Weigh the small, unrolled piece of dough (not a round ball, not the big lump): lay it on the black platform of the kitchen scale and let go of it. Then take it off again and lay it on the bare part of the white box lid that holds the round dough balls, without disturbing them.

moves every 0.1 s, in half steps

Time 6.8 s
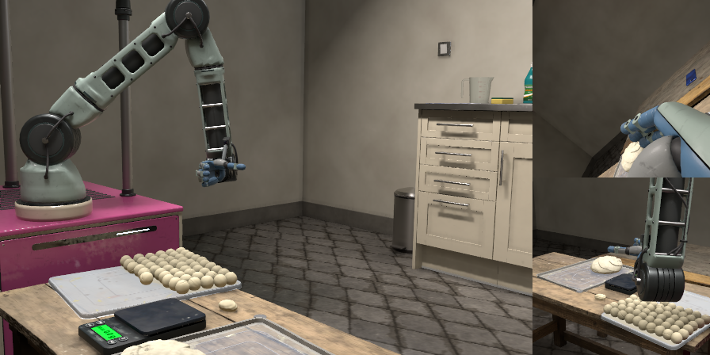C507 R475540597558494419419499441081t513490603i518589604m503590605r489590602l476588586e447445636

R498498500
Rm500499500
Ri498500500m500484499r500491501l500498501
Ri496500500m500463488r500464495l502480506
Ri496500500m501452468r502446473l505455497
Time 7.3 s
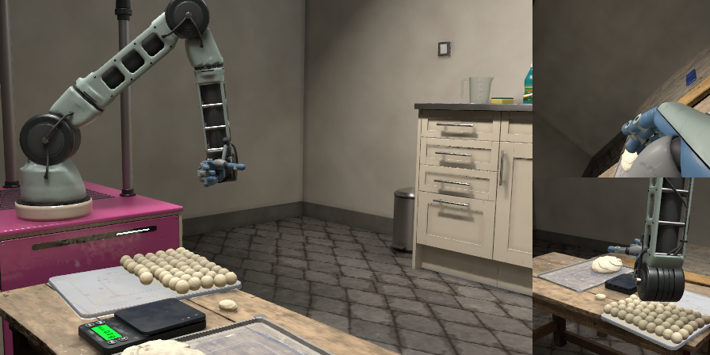C507 R475540596558494419419499441074t513490603i515589604m503563600r489567602l477577590e447445636

Ri497500500m502463463r502455456l506448474
Rm502483472l504466460
Rr501496480l502488467
Rm500499494l500499487
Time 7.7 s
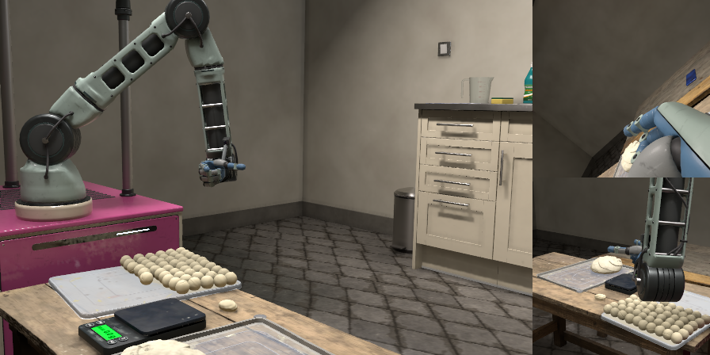C507 R475540596558494419419499441061t513489603i513589604m505537566r492533560l482532553e447445636

Rt500501500m500500496r500501495l500500495
R497502495502498502500t500509501i500492501
R494506489507496507500t500512501i500489501
R491514476514492514500t500515501i500487501
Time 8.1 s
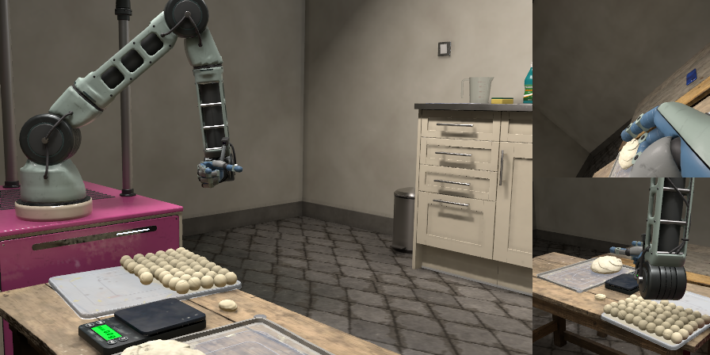C507 R474542595560499420420498440047t513499604i513580605m505537563r492534555l482532550e447445635

R489520466519490521500t500512500i500488500
R488524460523488524500t500502500i500497500m500500499
R488526458523486524500t500504500i500497500
R486528457522486526500t500503500i500498500
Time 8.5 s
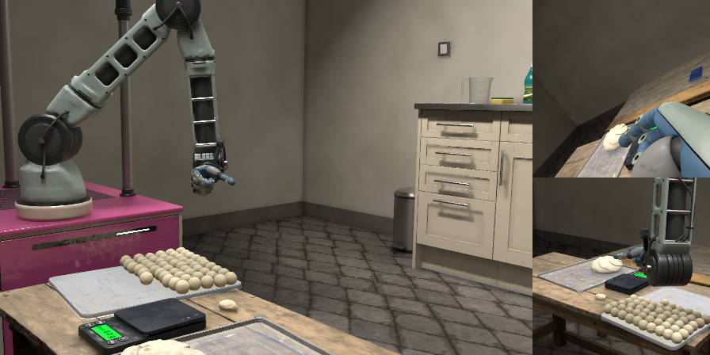C507 R472548586566523428427495432036t513506605i513573605m505537562r492534555l482532550e444441627

R486528457524488526500
R488526458524488526500t499500500
R488526456524486526500t500501500i500498500
R486528456522486526500i499499500m500500501
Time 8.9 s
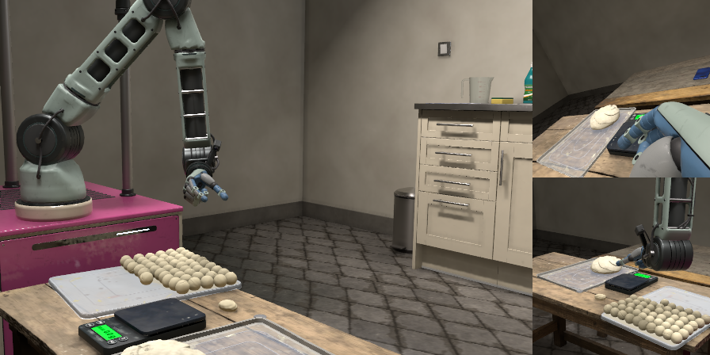C507 R469556577565547441435495424032t512509605i513570605m505537562r492534555l482532550e439436617

R488526456522486526500t500501500
R488526458524486526500
R488528458525488524500
R490526460521488523500
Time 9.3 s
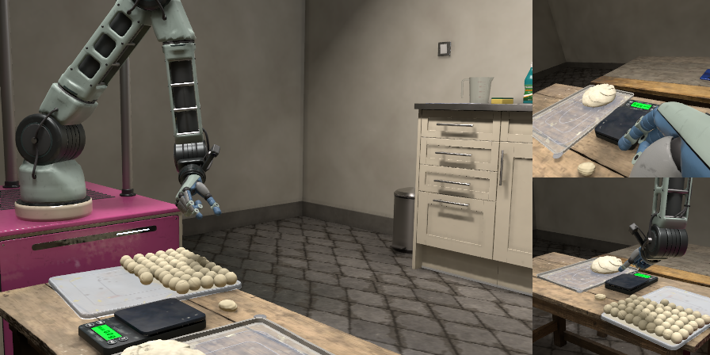C507 R467563568559568457443497418031t513509605i512569605m505537563r492534555l482532550e433432607

R491522464519488521500
R492514473516492517500
R494508483509496509500
R497504491505496505500
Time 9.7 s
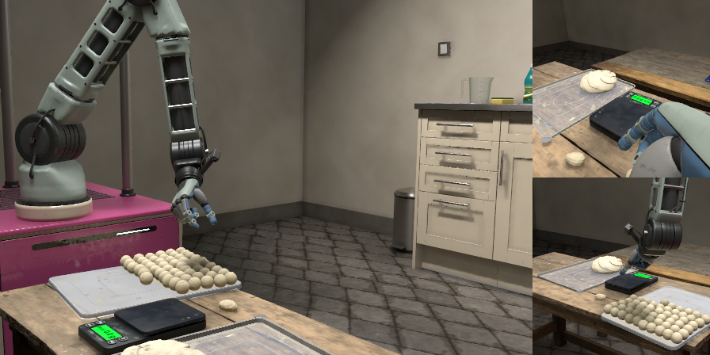C507 R466567563554578467448500415031t513509605i512569605m505537563r492534555l482532550e430431602

hold
R498498500500500500500
hold
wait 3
R500496502
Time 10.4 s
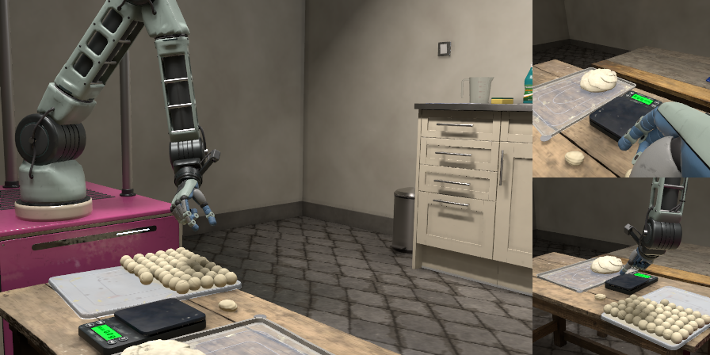C507 R465567563554578468448500414031t513509605i512569605m505537563r492534555l482532550e429431601

hold
hold
R498500500
R502508488
R506520473
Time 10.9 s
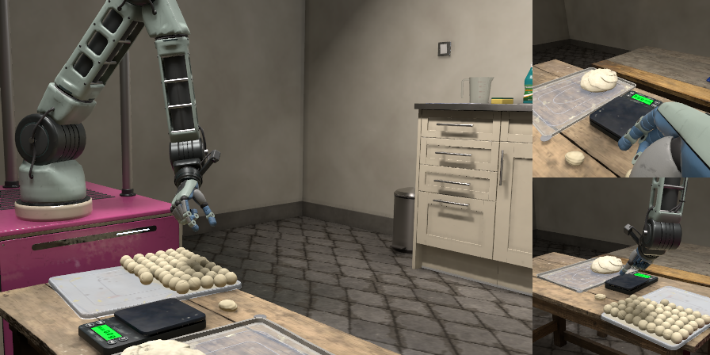C507 R466568562554578468448500414031t513509605i512569605m505537563r492534555l482532550e430431600

R511536453500498500500
R513548439
R514554431500498500500
R516554432500496500500
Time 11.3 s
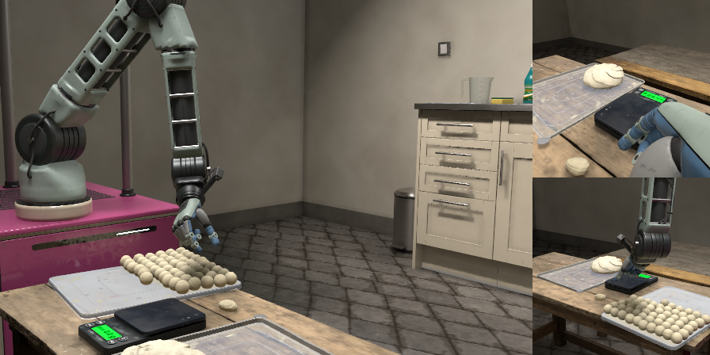C507 R469578550554578469449500414031t513509605i512569605m505537563r492534555l482532550e438440591

R513548437
R510538449500498500500
R507526465
R505516479
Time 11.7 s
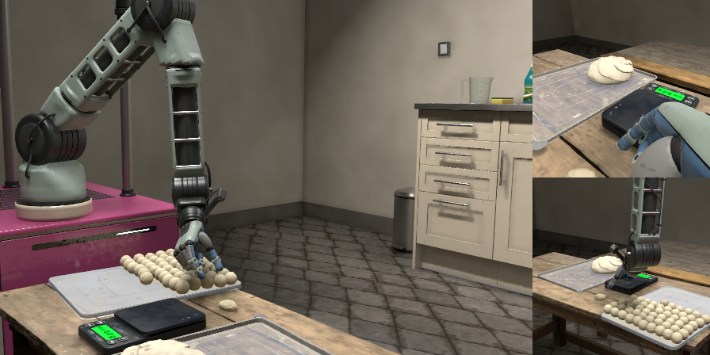C507 R471587539554578470451500413031t513509605i512569605m505537563r492534555l482532550e443449582

R501506490
hold
R498498500
hold
R502502500
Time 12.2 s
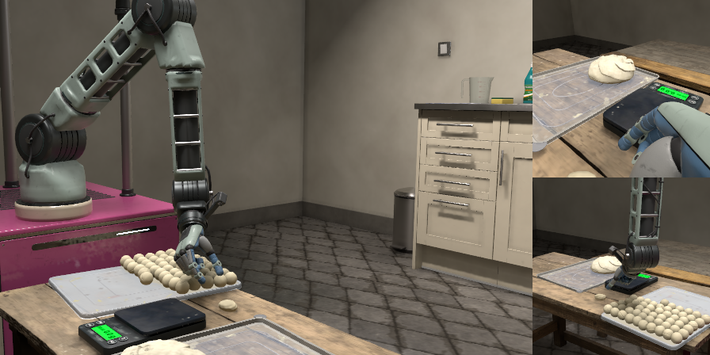C507 R472588537554578470451500413031t513509605i512569605m505537563r492534555l482532550e443450581

R511516494
R520532485
R527542480
R527542480500498500500
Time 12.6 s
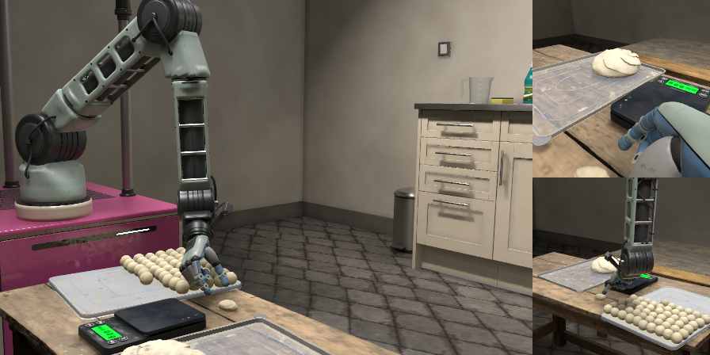C507 R476594534554578470451500413031t513509605i512569605m505537563r492534555l482532550e448456579

R524534485e519538481
R518526489e515530484
R511514496e509518491
hold
